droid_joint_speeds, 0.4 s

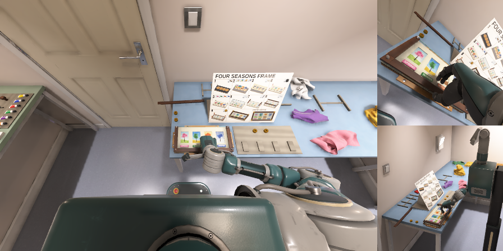R joints 14 46 -71 131 -10 -83 76, 325 -82 844, 1 -4 -100, 100 2 1, 32, tips 15 23 125, 24 71 125, 6 70 125, -10 40 66, -21 39 60. Torso joints 793. Base. Head 0 62. Camera 116 -4 1495, 47 0 -88, 0 -100 0

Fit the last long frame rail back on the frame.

[0.05, 0.07, 0.03, 0.10, 0.10, 0.03, 0.04, 0.67, 0.000, 0.000, 0.000, 0.000, 0.000, 0.000, 0.000, 0.000, 0.000, 0.000, 0.000, 0.000, 0.000, 0.000, 0.000, 0.000, 0.000, 0.000, 0.000, 0.00, 0.00]
